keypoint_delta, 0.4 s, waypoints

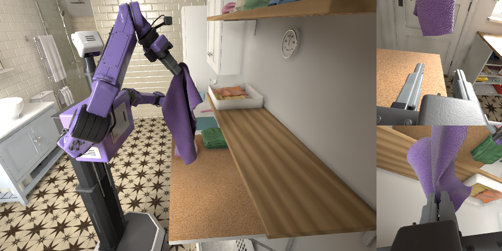R -49 149 703, 57 80 20, -59 23 77, 7. L -45 560 888, -8 18 -98, -100 0 8, 46. Base. Camera 1647, -2 47 88, 100 3 0

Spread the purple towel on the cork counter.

R500500500497501504502499497 B500500500
